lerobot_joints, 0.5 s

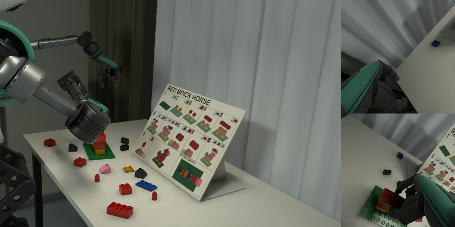R joints 60 11 -79 109 16 -107 91, 416 67 80, 0 0 -100, 98 -19 0, 15, tips 18 25 124, 22 65 126, 7 45 63, -11 43 56, -22 42 51. L joints 63 70 -49 109 67 -67 25, 544 298 204, 0 0 -100, -98 18 0, 29, tips 15 -17 124, 15 -77 125, 6 -44 74, -10 -40 66, -21 -39 59. Torso joints 219. Camera -11 -1219 537, 48 83 -27, 87 -48 6
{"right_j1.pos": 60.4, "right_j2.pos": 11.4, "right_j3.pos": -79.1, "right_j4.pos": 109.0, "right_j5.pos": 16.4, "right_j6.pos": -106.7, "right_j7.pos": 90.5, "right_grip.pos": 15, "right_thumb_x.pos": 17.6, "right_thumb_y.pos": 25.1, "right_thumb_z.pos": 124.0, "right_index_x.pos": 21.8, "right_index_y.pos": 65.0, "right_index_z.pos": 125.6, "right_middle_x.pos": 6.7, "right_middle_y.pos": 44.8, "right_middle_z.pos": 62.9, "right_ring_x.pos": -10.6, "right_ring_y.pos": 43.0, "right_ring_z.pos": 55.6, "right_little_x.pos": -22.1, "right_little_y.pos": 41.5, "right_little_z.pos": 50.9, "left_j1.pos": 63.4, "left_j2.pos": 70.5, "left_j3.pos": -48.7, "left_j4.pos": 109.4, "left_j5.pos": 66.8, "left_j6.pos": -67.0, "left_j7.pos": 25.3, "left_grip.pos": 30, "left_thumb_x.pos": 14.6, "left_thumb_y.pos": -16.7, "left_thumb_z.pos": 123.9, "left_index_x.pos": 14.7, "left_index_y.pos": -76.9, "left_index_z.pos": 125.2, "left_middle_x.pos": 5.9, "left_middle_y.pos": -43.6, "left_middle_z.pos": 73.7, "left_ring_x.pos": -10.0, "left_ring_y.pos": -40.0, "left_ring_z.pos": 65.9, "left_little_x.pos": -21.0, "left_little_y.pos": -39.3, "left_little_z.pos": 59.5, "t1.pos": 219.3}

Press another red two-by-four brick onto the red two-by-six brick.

{"right_j1.pos": 59.5, "right_j2.pos": 11.7, "right_j3.pos": -80.1, "right_j4.pos": 107.8, "right_j5.pos": 15.7, "right_j6.pos": -105.0, "right_j7.pos": 90.7, "right_grip.pos": 0, "right_thumb_x.pos": 17.7, "right_thumb_y.pos": 52.7, "right_thumb_z.pos": 115.0, "right_index_x.pos": 19.0, "right_index_y.pos": 40.0, "right_index_z.pos": 115.9, "right_middle_x.pos": 6.7, "right_middle_y.pos": 44.8, "right_middle_z.pos": 62.9, "right_ring_x.pos": -10.3, "right_ring_y.pos": 42.9, "right_ring_z.pos": 55.6, "right_little_x.pos": -21.3, "right_little_y.pos": 40.7, "right_little_z.pos": 51.7, "left_j1.pos": 63.6, "left_j2.pos": 70.1, "left_j3.pos": -48.7, "left_j4.pos": 109.1, "left_j5.pos": 66.8, "left_j6.pos": -67.2, "left_j7.pos": 25.2, "left_grip.pos": 29, "left_thumb_x.pos": 14.7, "left_thumb_y.pos": -16.3, "left_thumb_z.pos": 123.9, "left_index_x.pos": 14.7, "left_index_y.pos": -76.7, "left_index_z.pos": 125.2, "left_middle_x.pos": 5.8, "left_middle_y.pos": -43.7, "left_middle_z.pos": 73.9, "left_ring_x.pos": -10.1, "left_ring_y.pos": -39.9, "left_ring_z.pos": 65.8, "left_little_x.pos": -21.5, "left_little_y.pos": -39.4, "left_little_z.pos": 59.0, "t1.pos": 218.6}
